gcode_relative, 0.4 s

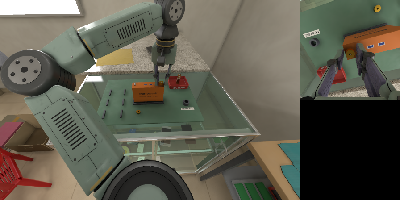R 632 -73 138, 0 0 -100, 27 96 0, 27. Base. Head -3 47. Camera 236 -4 434, 69 -3 -73, -5 -100 0

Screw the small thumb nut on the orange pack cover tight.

G91 G1 X-0.1 Y0.5 Z0.0 A0.2 B-0.1 C47.8 S26.9
